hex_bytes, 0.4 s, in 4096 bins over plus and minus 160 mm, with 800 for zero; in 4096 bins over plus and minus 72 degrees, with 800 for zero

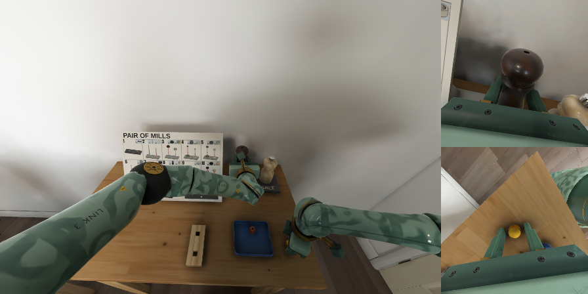R 243 586 173, 1 100 0, -47 1 -88, 40. L 90 461 466, 0 28 96, 100 0 0, 45. Base. Camera 602, 0 65 76, 100 0 0

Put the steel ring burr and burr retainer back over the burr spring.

800800800800800800A1F73A7FE857800800800BAE800800800
